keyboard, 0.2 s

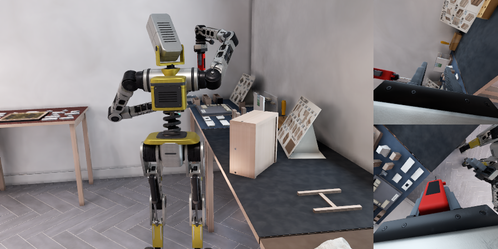R 91 162 2203, 0 100 1, -42 1 -91, 42. L 31 380 2024, 94 -1 34, 1 100 0, 44. Base. Camera 1432, -1 25 97, 100 3 0

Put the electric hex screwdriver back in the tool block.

R> x10 B 23 1 2.6
